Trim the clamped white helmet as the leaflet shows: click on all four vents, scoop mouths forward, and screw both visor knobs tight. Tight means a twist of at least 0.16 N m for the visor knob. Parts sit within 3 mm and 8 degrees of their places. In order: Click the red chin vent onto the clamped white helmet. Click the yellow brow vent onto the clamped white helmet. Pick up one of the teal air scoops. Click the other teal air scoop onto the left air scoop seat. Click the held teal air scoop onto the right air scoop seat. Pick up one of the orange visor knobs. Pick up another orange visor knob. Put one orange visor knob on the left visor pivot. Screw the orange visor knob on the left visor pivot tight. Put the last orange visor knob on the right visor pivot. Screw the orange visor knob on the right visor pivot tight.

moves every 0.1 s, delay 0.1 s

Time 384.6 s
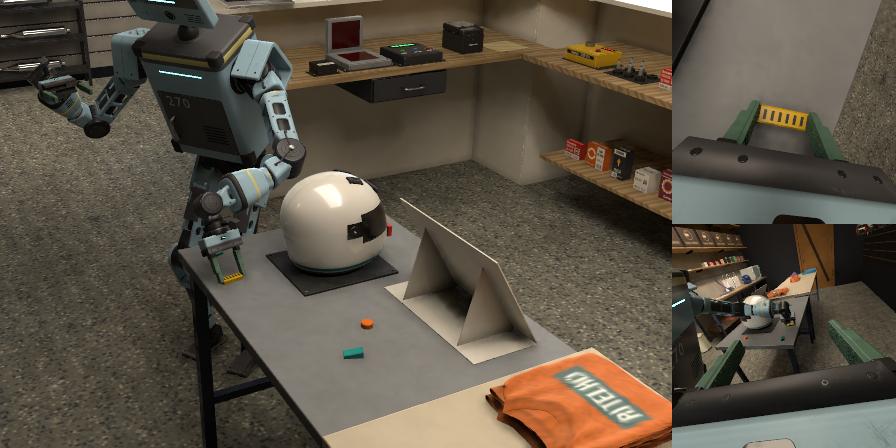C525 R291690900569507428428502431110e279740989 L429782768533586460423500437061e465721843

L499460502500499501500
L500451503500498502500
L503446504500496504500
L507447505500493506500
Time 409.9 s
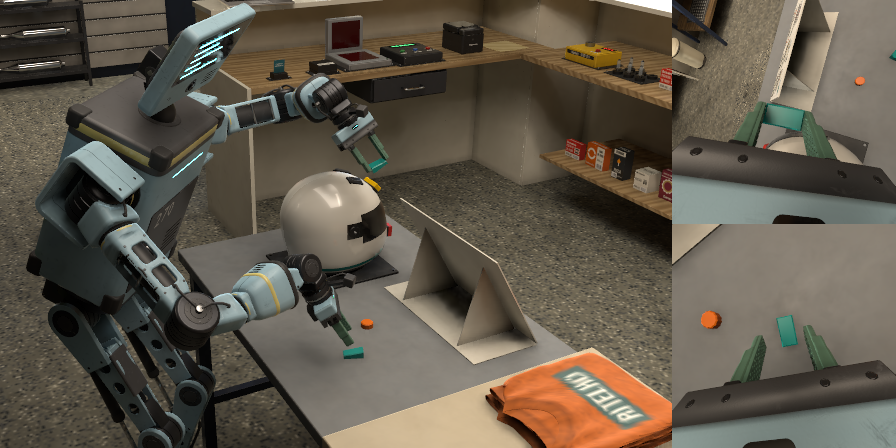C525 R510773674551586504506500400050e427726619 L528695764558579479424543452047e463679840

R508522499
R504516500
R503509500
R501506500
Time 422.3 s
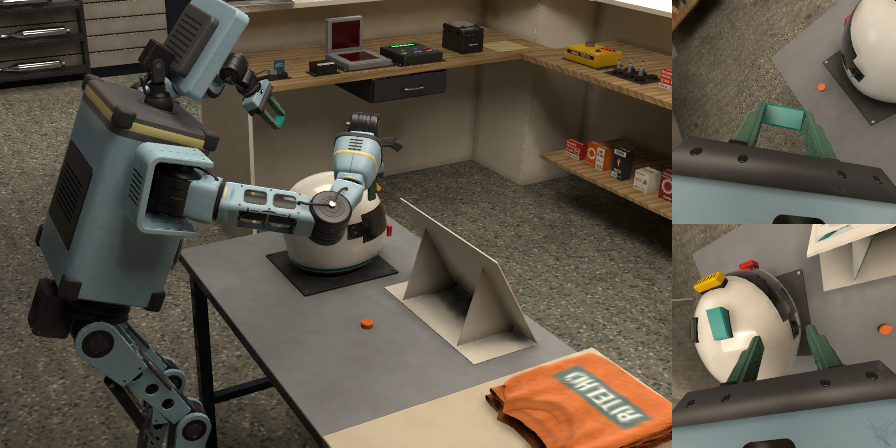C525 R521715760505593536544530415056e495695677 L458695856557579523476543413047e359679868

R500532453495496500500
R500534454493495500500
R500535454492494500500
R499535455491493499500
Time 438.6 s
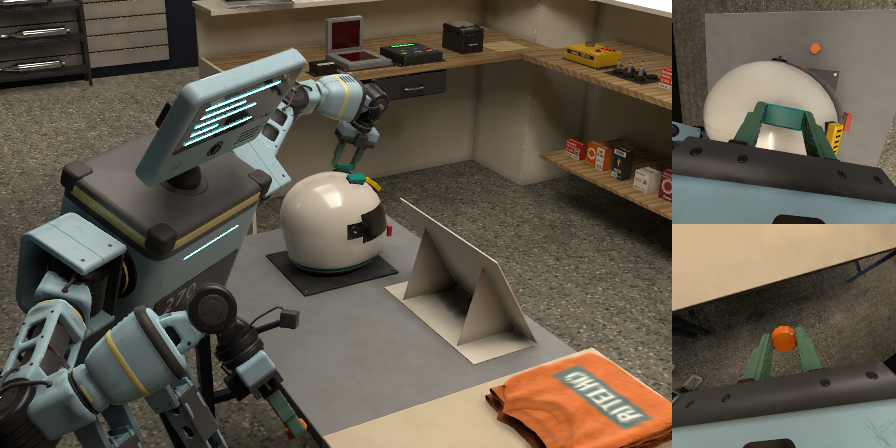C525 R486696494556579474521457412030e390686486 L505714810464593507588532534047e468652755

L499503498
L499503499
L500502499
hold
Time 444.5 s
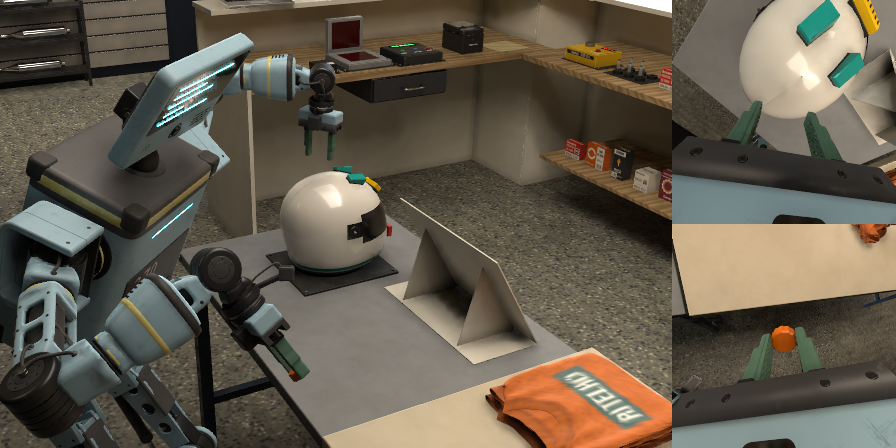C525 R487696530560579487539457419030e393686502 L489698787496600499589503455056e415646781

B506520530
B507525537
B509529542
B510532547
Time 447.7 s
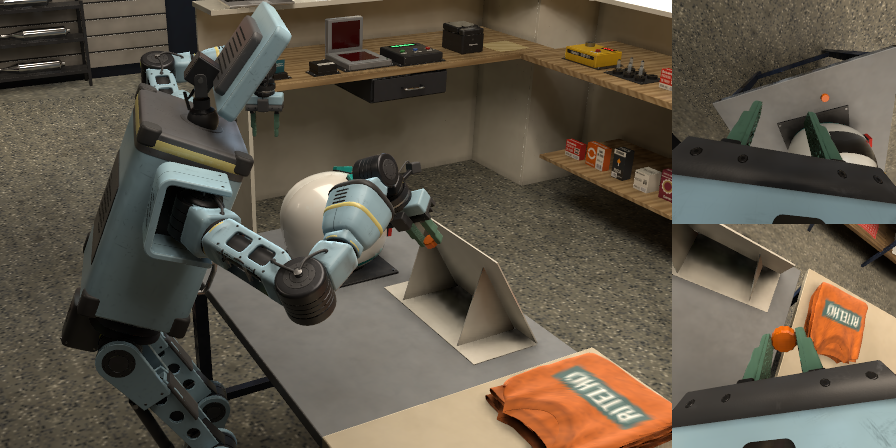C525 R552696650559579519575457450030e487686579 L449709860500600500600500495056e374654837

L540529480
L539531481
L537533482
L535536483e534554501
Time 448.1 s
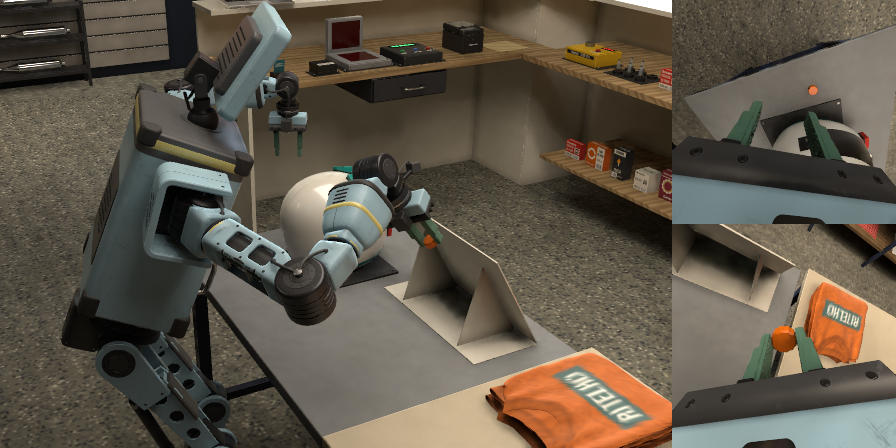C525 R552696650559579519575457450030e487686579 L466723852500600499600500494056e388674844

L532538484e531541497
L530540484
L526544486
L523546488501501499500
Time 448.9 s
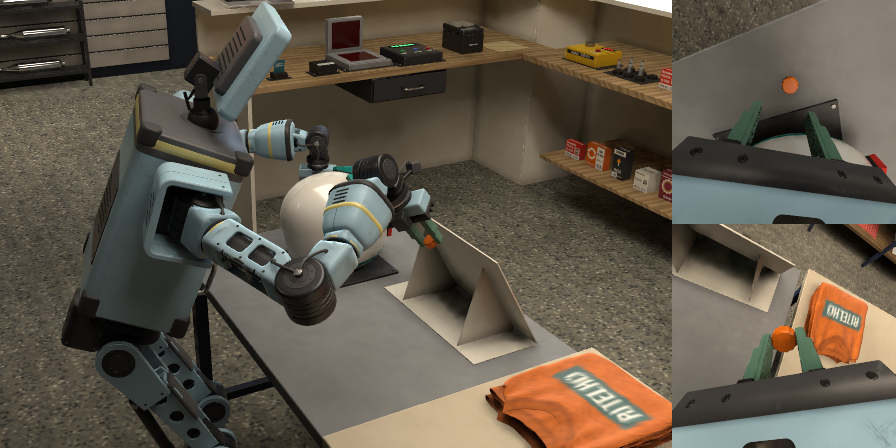C525 R552696650559579519575457450030e487686579 L487761841500600500600500494056e410707839

L501515500
L500505500
hold
hold
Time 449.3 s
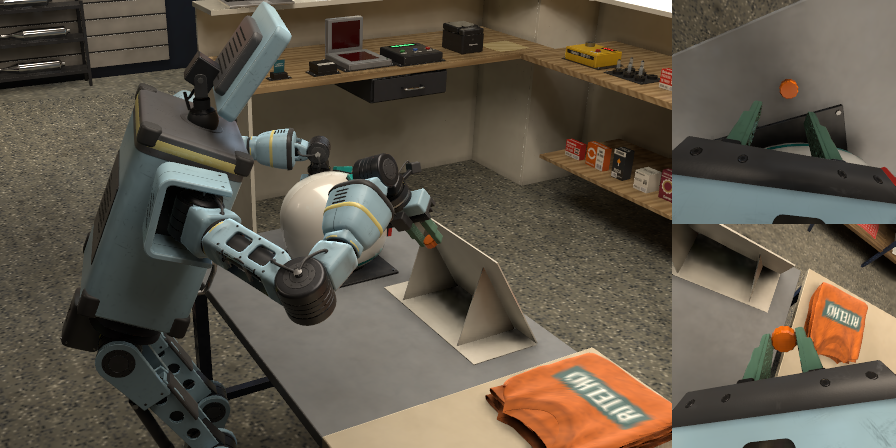C525 R552696650559579519575457450030e487686579 L488767841500600500600500494056e411710838

L501513502
L502527505
L502531506
L502527505501500500500
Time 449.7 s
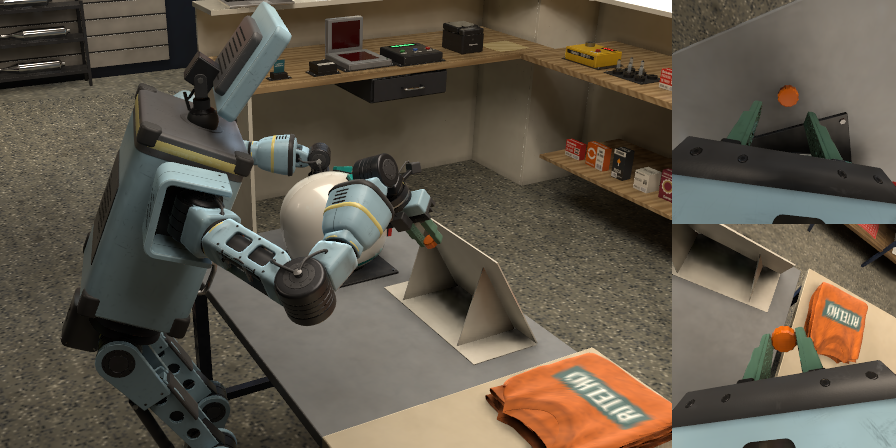C525 R552696650559579519575457450030e486686579 L488774842500600500600500494056e411712837

L502521504
L502515503
L501509502
L500505501
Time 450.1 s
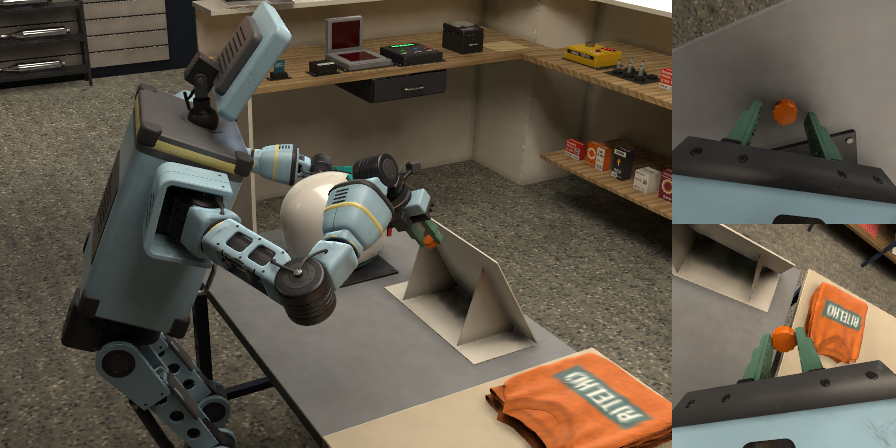C525 R552696650559579519575457450030e487686579 L489783844500600500600500494056e413716834

hold
hold
hold
L500500500500499501461
hold
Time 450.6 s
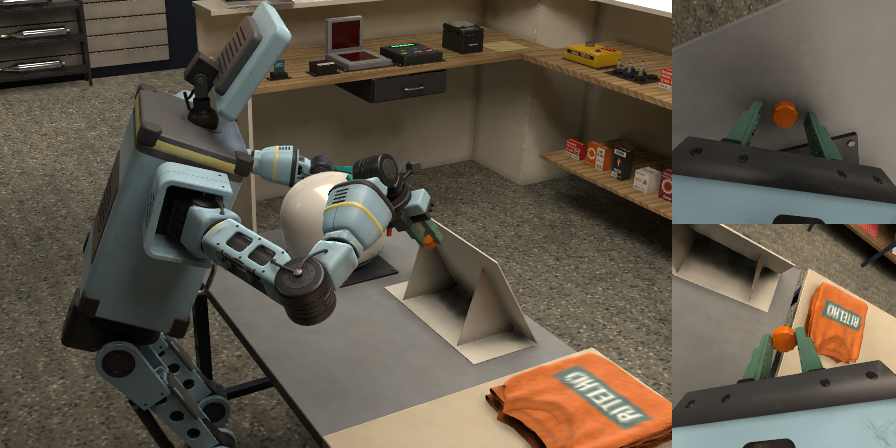C525 R552696650559579519575457450030e487686579 L489783844500600500600500494056e414717834

L500500500500500500500
hold
hold
hold
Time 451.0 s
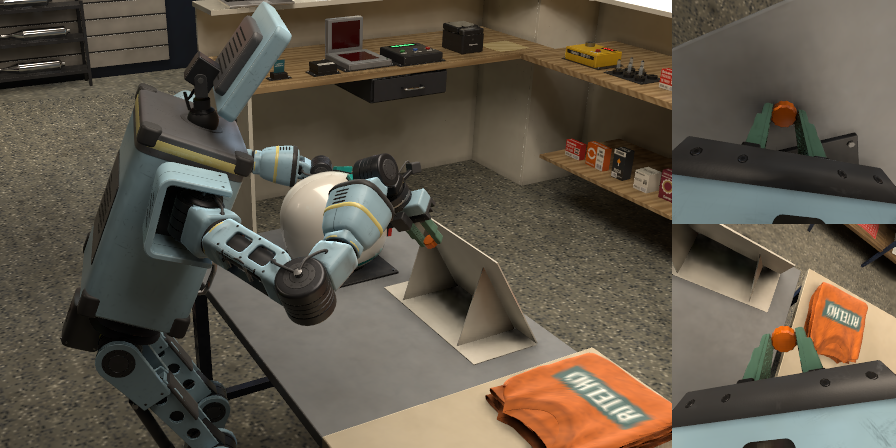C525 R552696650559579519575457450030e487686579 L489783844500600500600500495030e414717834

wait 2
L500488501
L500475504500501500500
L501463510501506498500
L501456514502512496500
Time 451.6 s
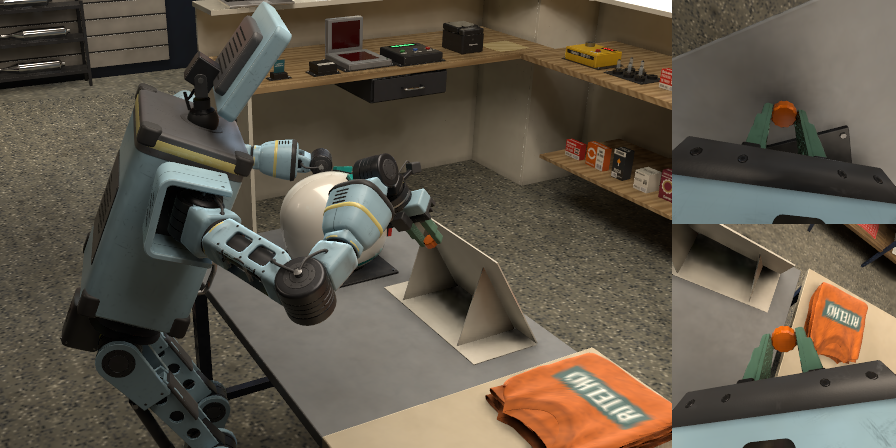C525 R552696650559579519575457450030e487686579 L489776845500600501600500493030e413715835

L502453518503517495500
L503453520504521494500
L505453520506525493500
L506452518508527493500
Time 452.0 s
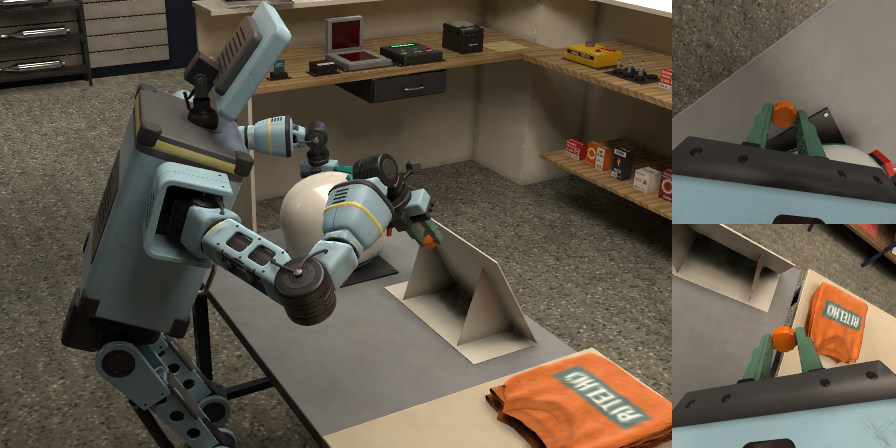C525 R552696650559579519575457450030e487686579 L490755853510599505593493465030e409705840

L507452513510529493500
L508452508511531493500
L510453502513532494500
L511454497514531494500
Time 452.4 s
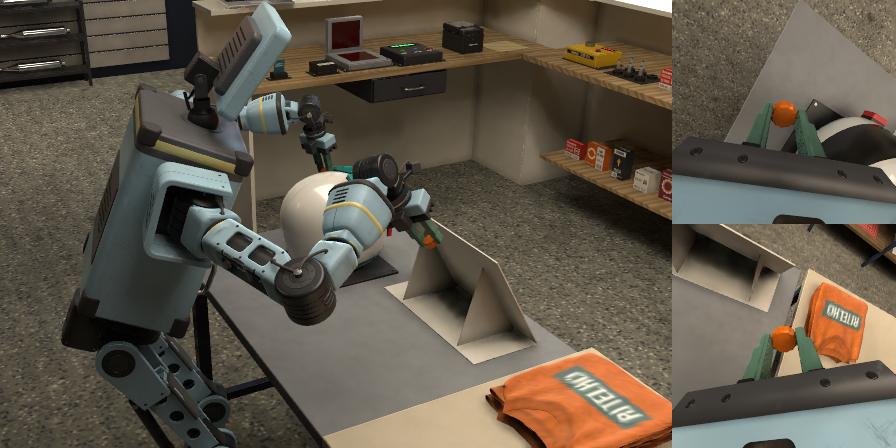C525 R552696650559579519575457450030e487686579 L493734858525596513567493426030e405695843

L512456490515530495500
L512456484517530496500
L512457478518530496500
L513459473518528496500
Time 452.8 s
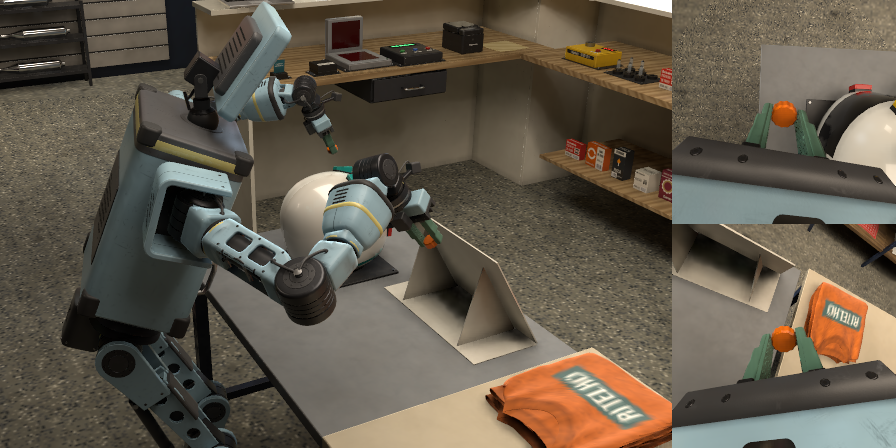C525 R552696650559579519575457450030e487686579 L498714853539589522526512404030e403690844

L513462468518526497500
L512466466518524498500
L509474471514518499500
L506483478509512500500
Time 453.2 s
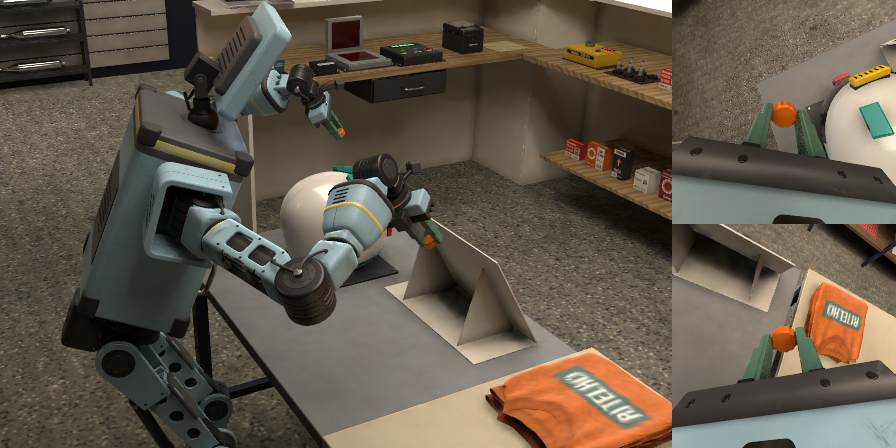C525 R552696650559579519575457450030e487686579 L503698839552581528491538408030e408689844

L503491489505506500500
hold
L500500500
hold
B500500501
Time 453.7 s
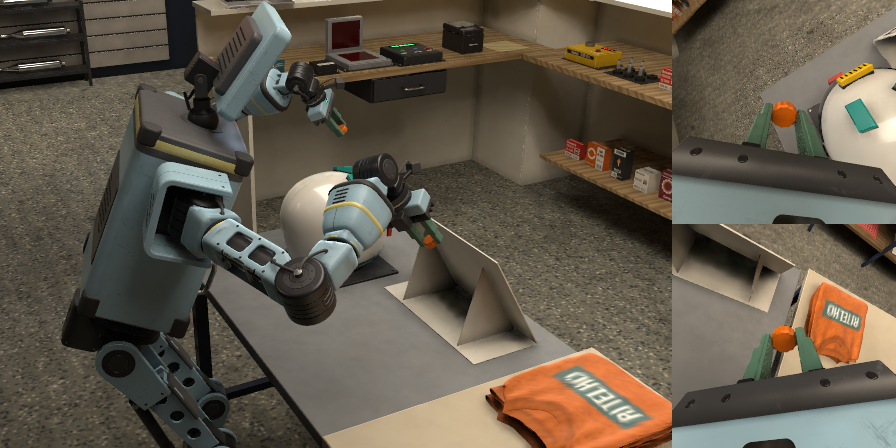C525 R552696650559579519575457450030e487686579 L504695835554579529484543411030e412690843

B499505510
B498512527
B496520544
B495525555
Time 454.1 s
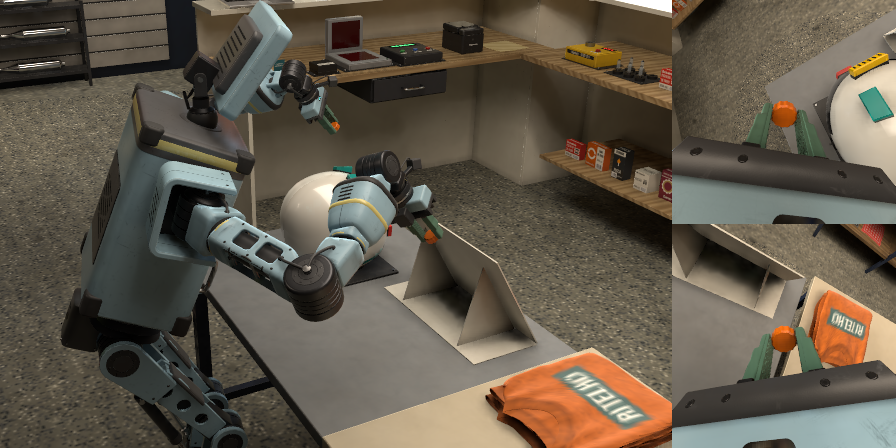C525 R553696660557579523577457454030e490686584 L496695843553579532489544411030e406690846

B495527558
B495525554
B496519543
B498512526
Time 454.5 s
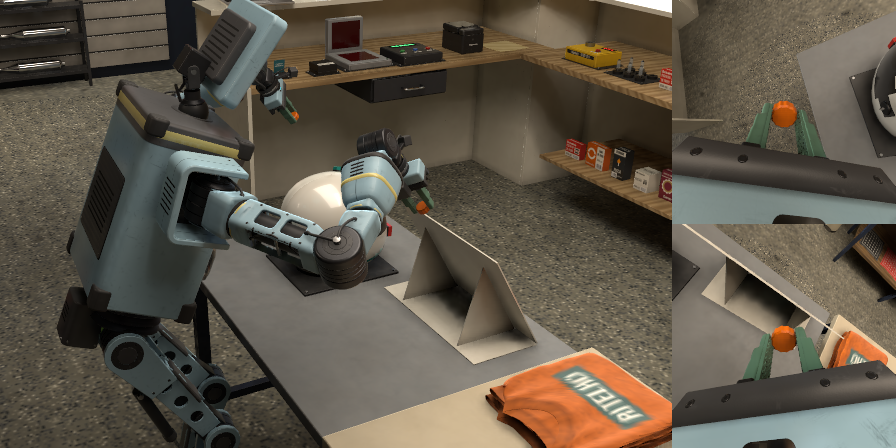C525 R552696698553579531584457468030e503686611 L464695868547579540504543410030e375690855

hold
L502500498
hold
hold
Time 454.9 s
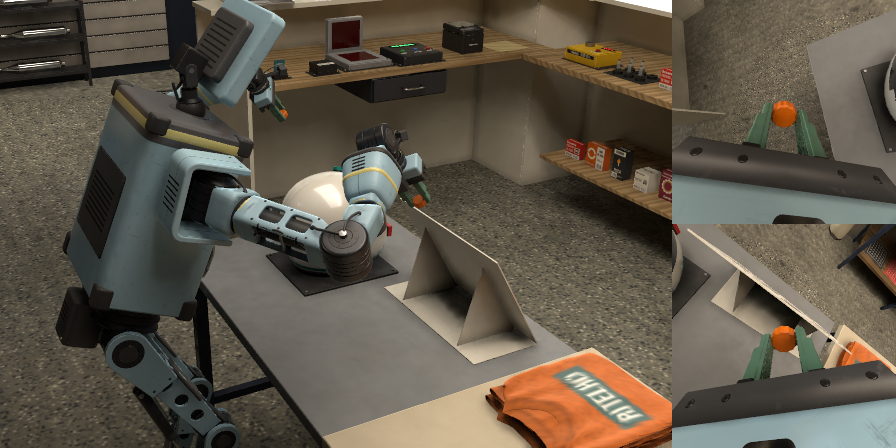C525 R551696703552579533585457470030e505686619 L459695871546579541506543410030e367690856

hold
hold
hold
hold
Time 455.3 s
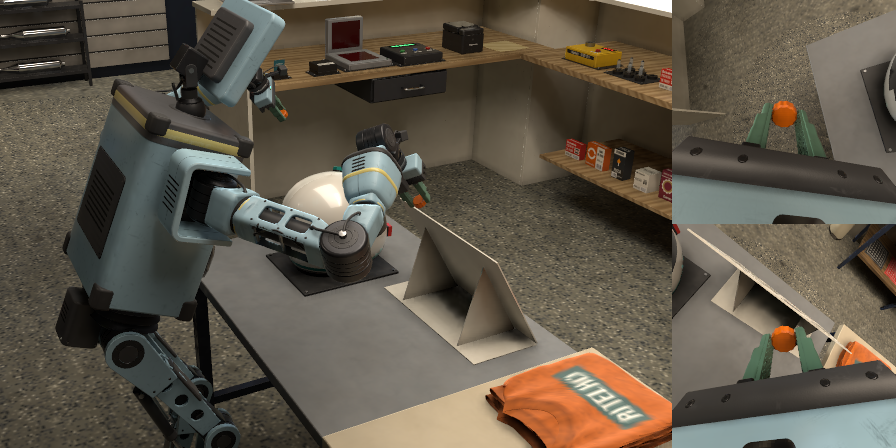C525 R551696703552579533585457470030e505686618 L459695871546579541506543410030e367690856

R493504500505502503500
R485509502511504507500
R480515503516506512500
R477518504521508516500
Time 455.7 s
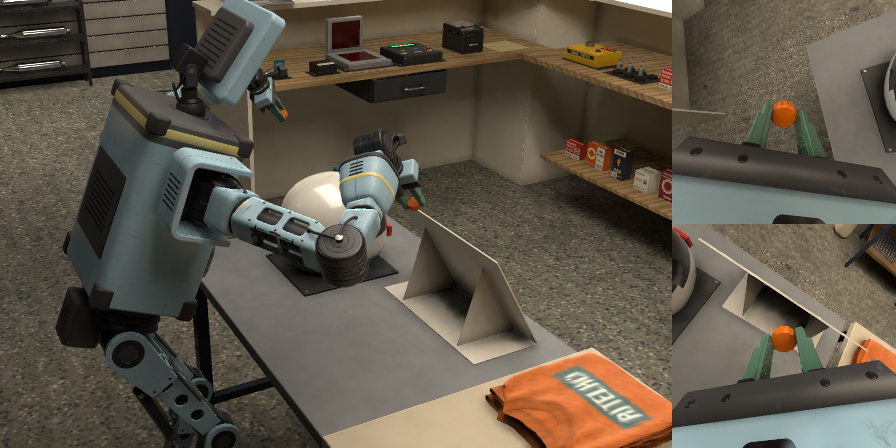C525 R547698704548578540586466462030e503687616 L459695871546579541506543410030e367690856

R476519506522508519500
R477519507521508520500
R479520509520508521500
R481520509520507522500
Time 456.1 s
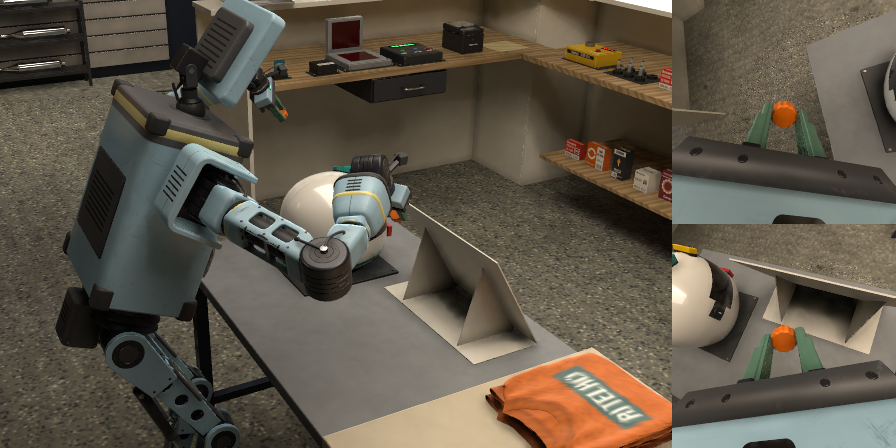C525 R537707707533574559584506446030e495689606 L459695871546579541506543410030e367690856

R482519510519506524500
R484518511517506525500
R486519512515505525500
R487519512514505526500e497507499
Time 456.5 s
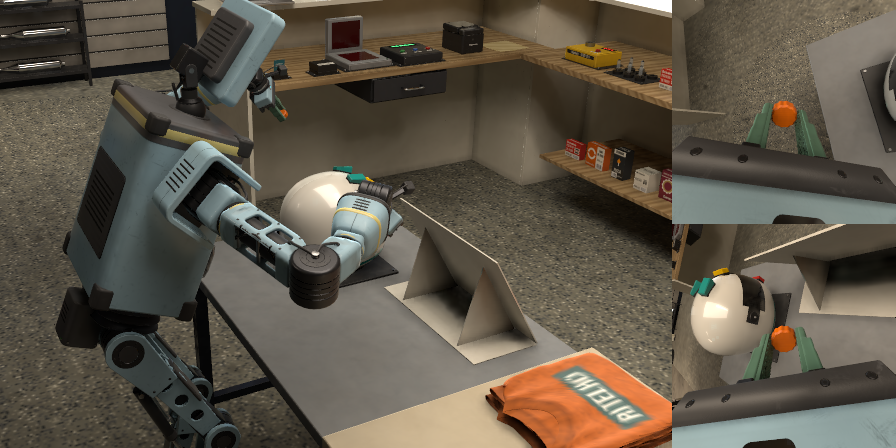C525 R529715712514563576569550447030e490691601 L459695871546579541506543410030e367690856

R488518513513504527500e500511503
R490518514512503527500e502518507
R491519516511501527500e504524511
R493518517510500528500
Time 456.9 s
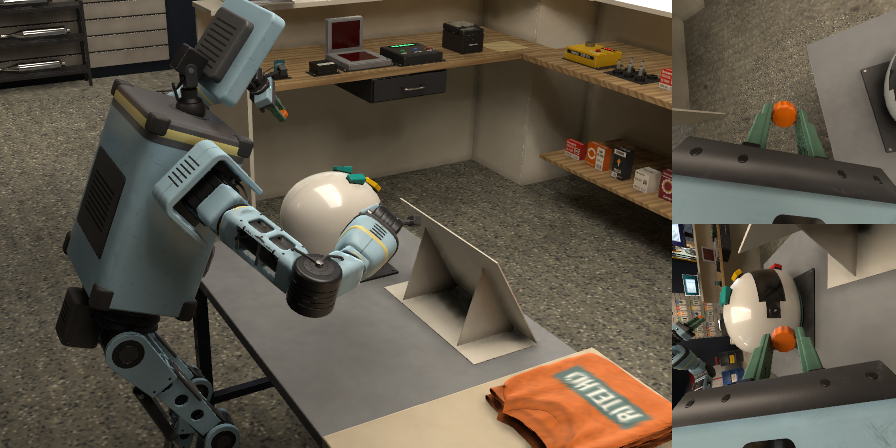C525 R525724718495549587538582457030e490696602 L459695871546579541506543410030e367690856

R494517518508500529500
R494517519507499529500
R495517520506497529500
R497517522505496529500
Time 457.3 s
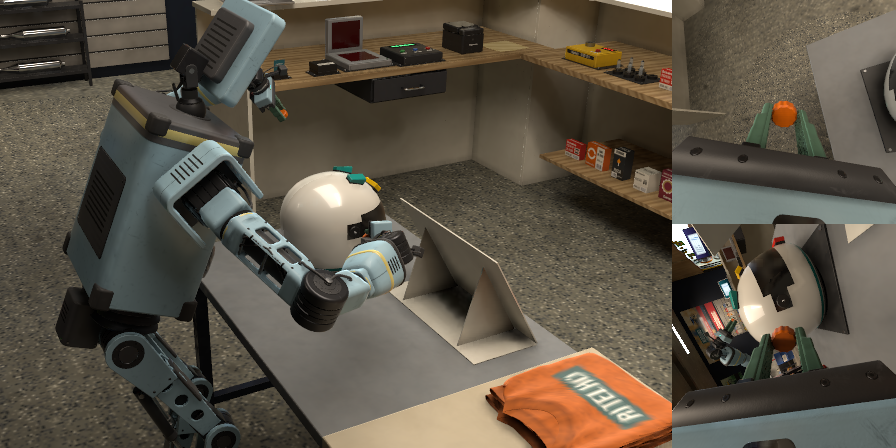C525 R522732726476530592499595468030e492709610 L459695871546579541506543410030e367690856

R498517525504495529500
R498516528503494529500
R497514533502492529500
R495513536501492526500
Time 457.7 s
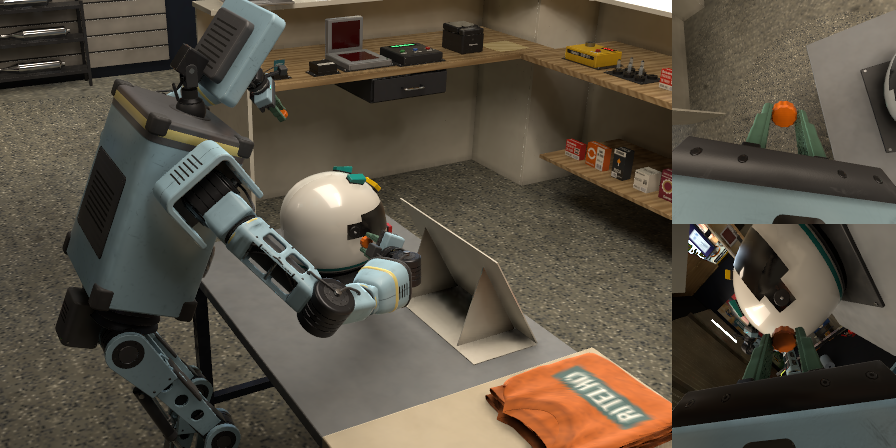C525 R521739737459510591459587472030e495723626 L459695871546579541506543410030e367690856

R493508533500495516500
R492504525499498507500
R495501513
R498501504500500500500
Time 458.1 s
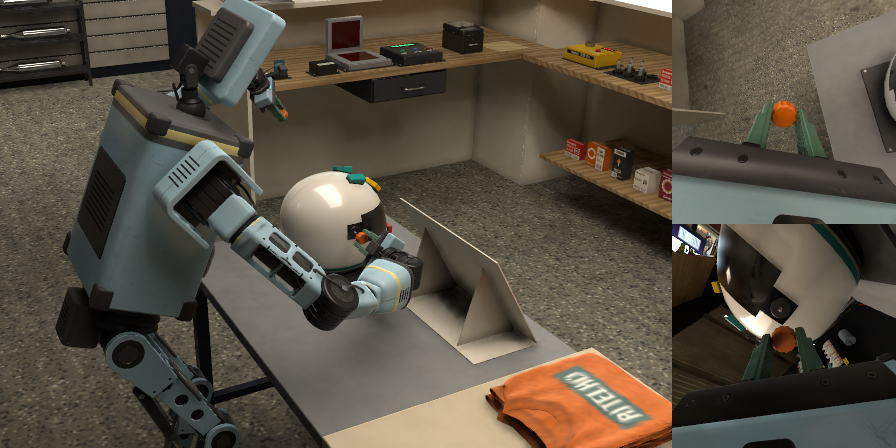C525 R518742750451500587444576469030e497729643 L459695871546579541506543410030e367690856

hold
hold
R499502508
R498505516
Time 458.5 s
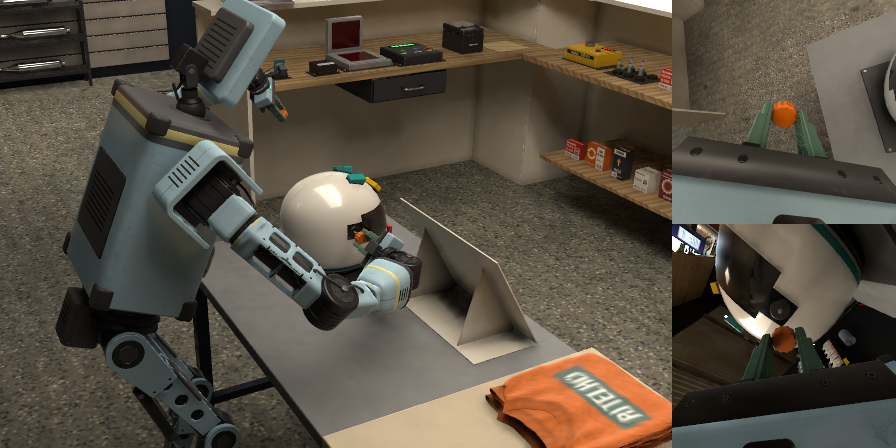C525 R518742751451500587444577469030e497729643 L459695871546579541506543410030e367690856

R498505519
R498505517499501500500
R498504514
R499504511
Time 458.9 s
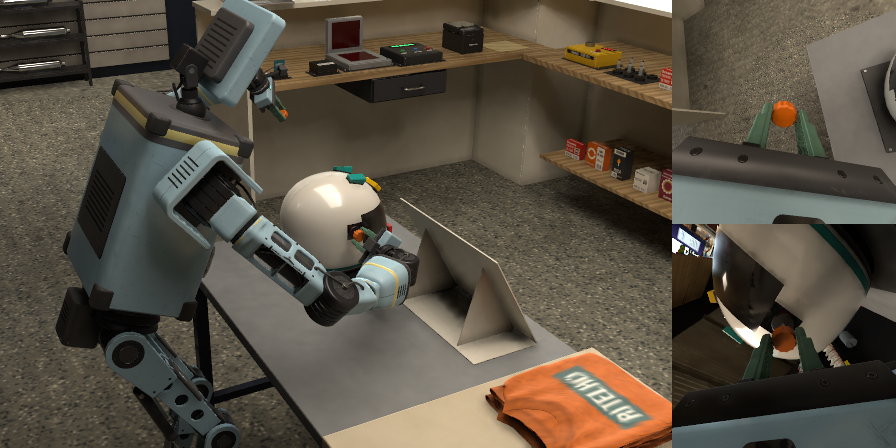C525 R517745759452500588444576469030e498731650 L459695871546579541506543410030e367690856

R499502508
R498501505
R498500504
R497500505
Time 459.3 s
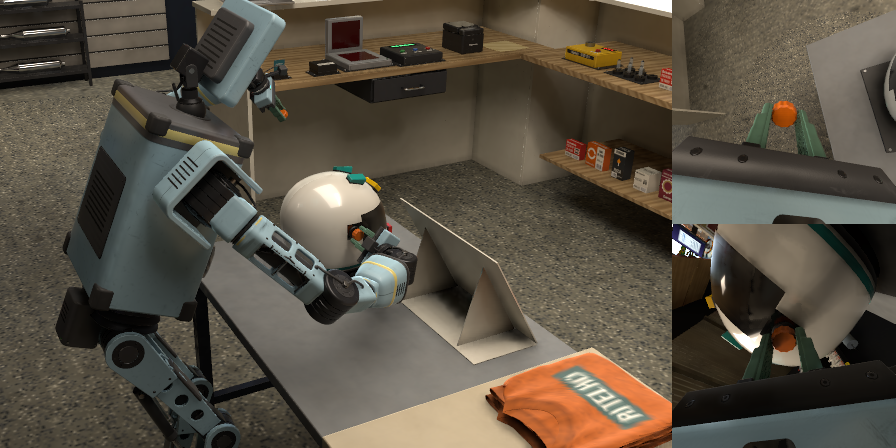C525 R517745762452500588443576469030e498731653 L459695871546579541506543410030e367690856

R497500505
R497500504
R499500502
hold
hold
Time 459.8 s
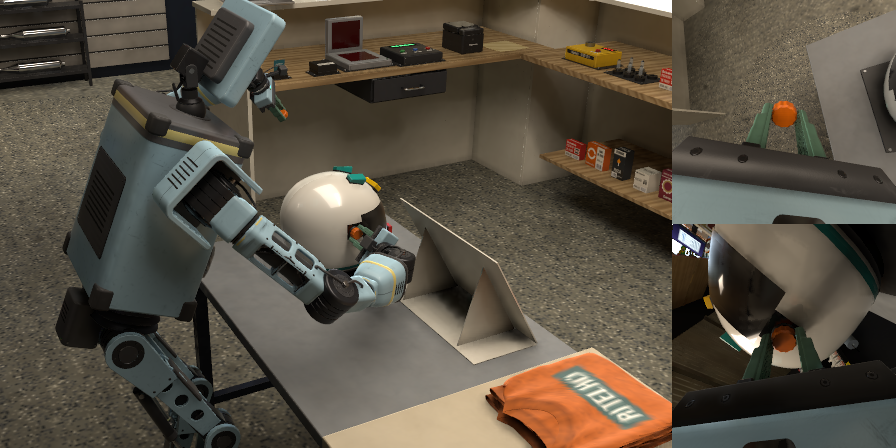C525 R516745763452500588443576469030e498732654 L459695871546579541506543410030e367690856

R499500502490500518500
R499500502480500536500
R499500502476500542500
R499500502476500543500
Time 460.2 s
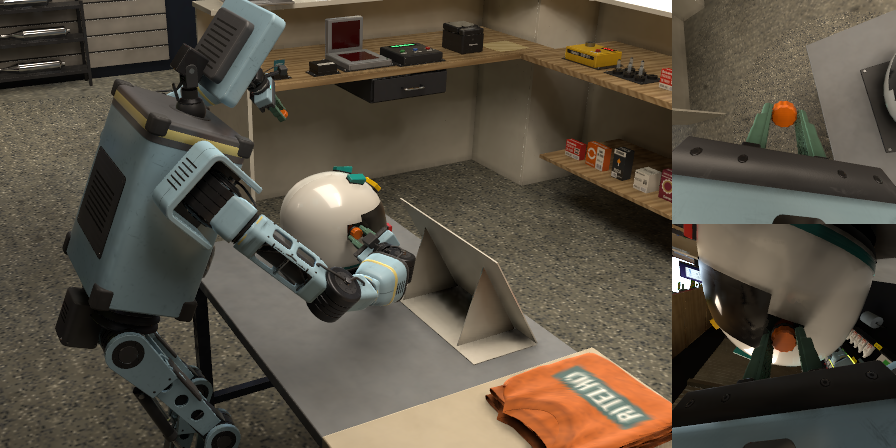C525 R516745763452500588422546458030e499730653 L459695871546579541506543410030e367690856

R499500502475500543500
R499500502475499543500
R499500502475499544500
R500501502475500543500
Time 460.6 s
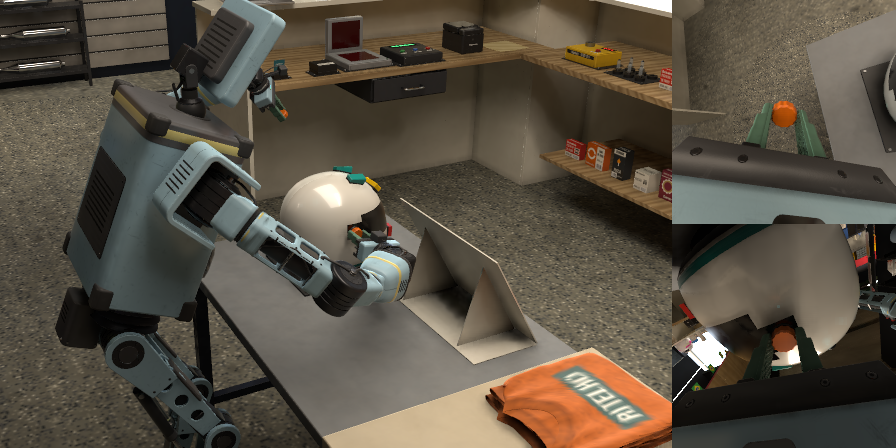C525 R516745763452500588415473454030e502726652 L459695871546579541506543410030e367690856

R500501502475500543500
R500501502476500543500
R500501502475500544500
R500501502475500543500
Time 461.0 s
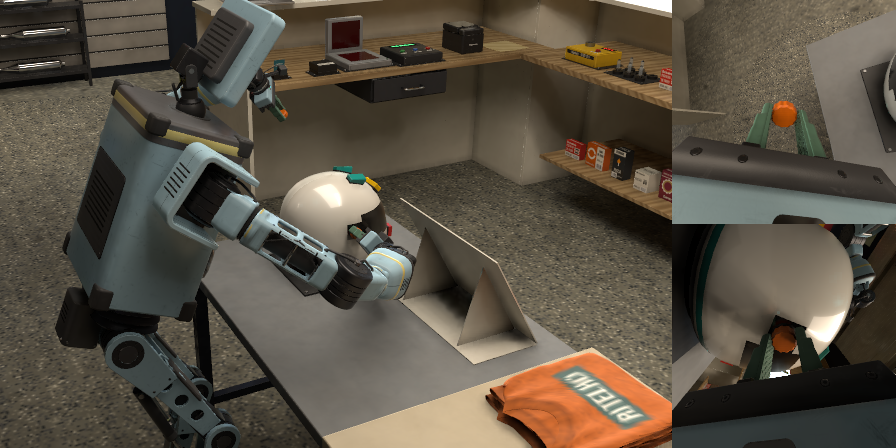C525 R515745763452500588454415475030e505721652 L459695871546579541506543410030e367690856

R500501502475500543500
R500502502477500540500
R502502499485500525500
R503502497494500509500
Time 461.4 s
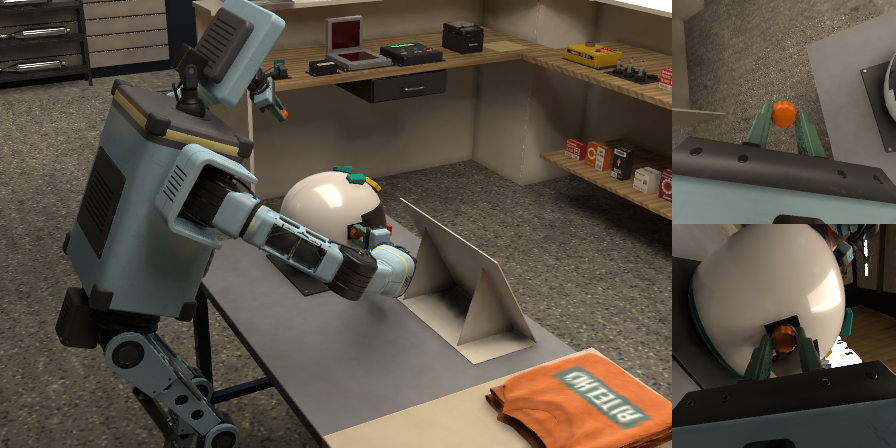C525 R515745763452500588512401506030e508716652 L459695871546579541506543410030e367690856

hold
R503502497
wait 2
R502502499499500500511
R501502500499500500515
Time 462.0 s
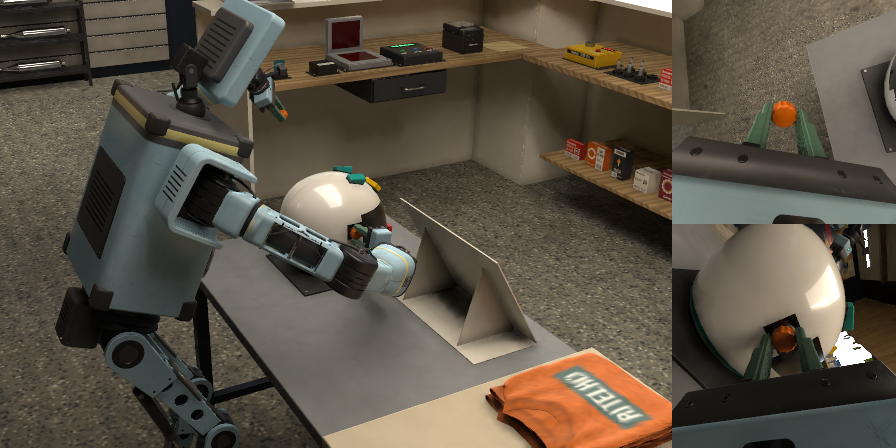C525 R515745763452499588515401508030e508716652 L459695871546579541506543410030e367690856

hold
R500500501502499497500
R500500501510500482500
R500500500519500465500
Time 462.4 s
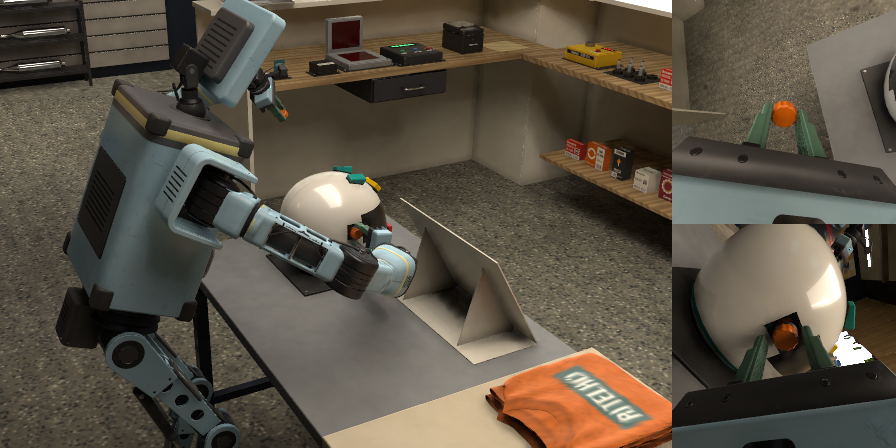C525 R516745763452500588514401507045e508716653 L459695871546579541506543410030e367690856

R500500499523500458500
R500500500524500458500
R500500501524500457500
R500500500524501457500
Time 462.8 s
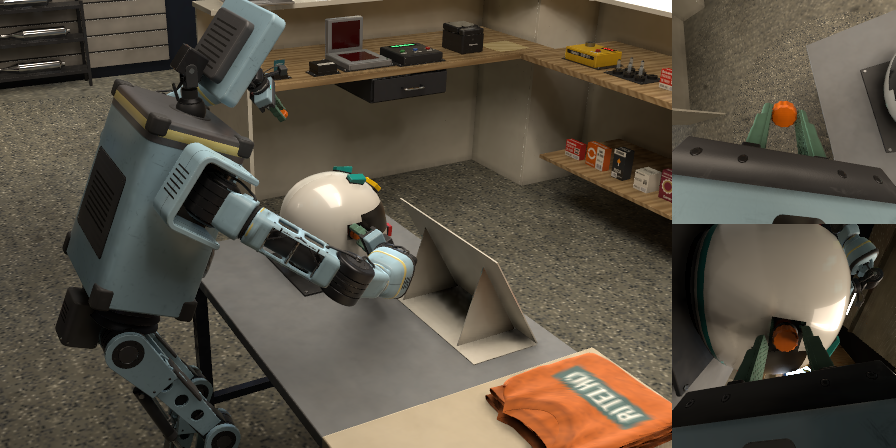C525 R516745763452500588457413477045e506720652 L459695871546579541506543410030e367690856

R500499500524500458500
R500500500524500457500
R500500500524500457500
R500500500524500458500
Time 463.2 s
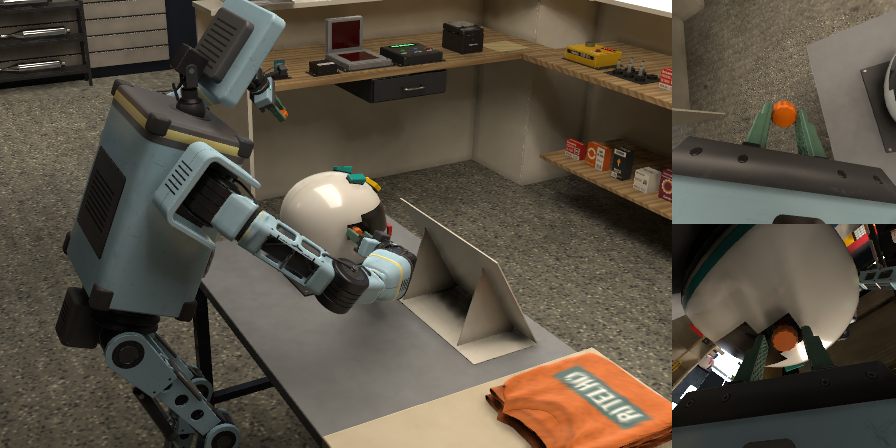C525 R516745763452500588416470454045e503725652 L459695871546579541506543410030e367690856

R500500500524501458500
R500500500524501457500
R500500500524500457500
R500500501522500460500
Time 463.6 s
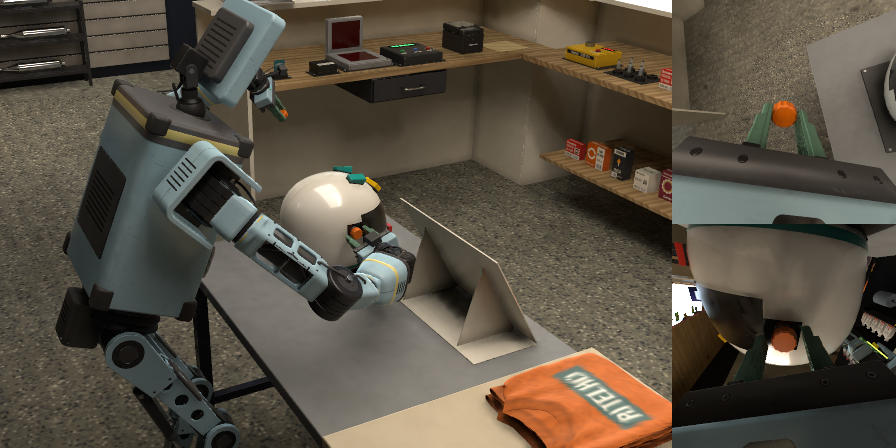C525 R516745763452500588420542457045e499730653 L459695871546579541506543410030e367690856

R500500501513500476500
R500499500505500492500
hold
R500500500500500500472
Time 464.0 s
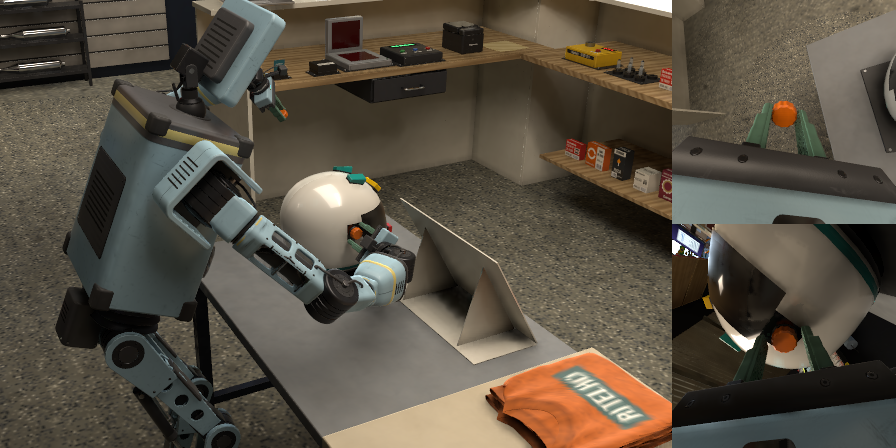C525 R516745763452500588444577469045e497732654 L459695871546579541506543410030e367690856

R500500500
hold
hold
R500500500498500504500
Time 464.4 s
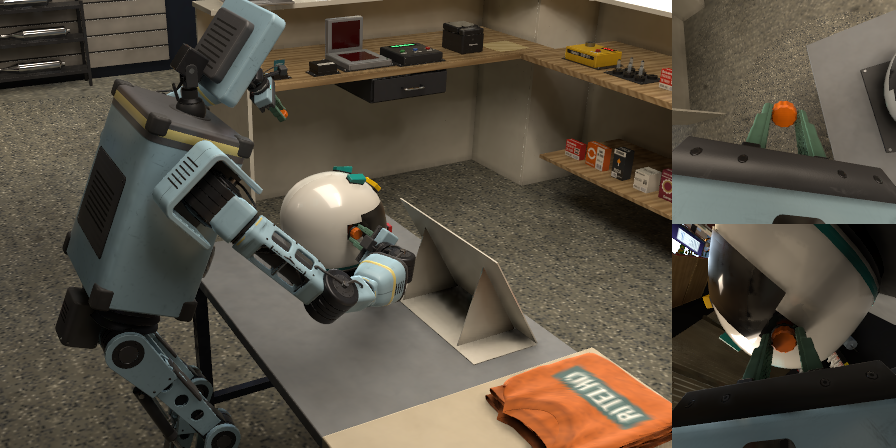C525 R516745763452500588444577469030e497732654 L459695871546579541506543410030e367690856

R500500500490500519500
R500500500481500534500
R500500500477500541500
R500500500476500543500
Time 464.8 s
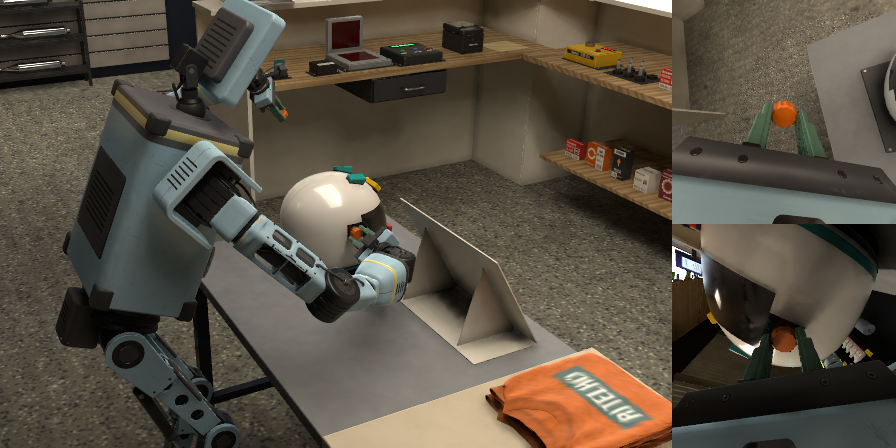C525 R516745763452500588426554459030e499730653 L459695871546579541506543410030e367690856

R500500500476500543500
R500500500476500543500
R501500500476500542500
R501500500475500543500
